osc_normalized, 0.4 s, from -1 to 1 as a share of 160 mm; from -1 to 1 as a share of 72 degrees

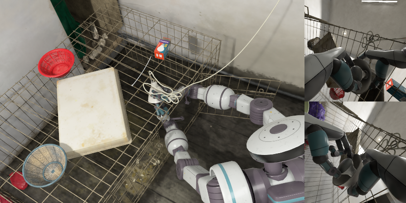R 946 359 495, 57 82 4, -72 48 50, 82, tips 21 8 153, 30 116 154, 5 106 155. L 910 364 443, 74 14 66, 65 -37 -66, 34, tips 21 -20 153, 21 -94 155, 9 -54 80. Camera -93 420 1975, 55 -1 -84, -18 -98 -11

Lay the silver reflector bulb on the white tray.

[0.000, -0.001, 0.000, 0.000, 0.000, 0.000, -0.13, 0.000, 0.000, 0.000, 0.000, 0.000, 0.000, 0.000, 0.000, 0.000, 0.003, 0.009, -0.007, -0.276, -0.090, -0.547, 0.68, 0.000, 0.000, 0.000, 0.000, 0.000, 0.000, 0.000, 0.000, 0.000]
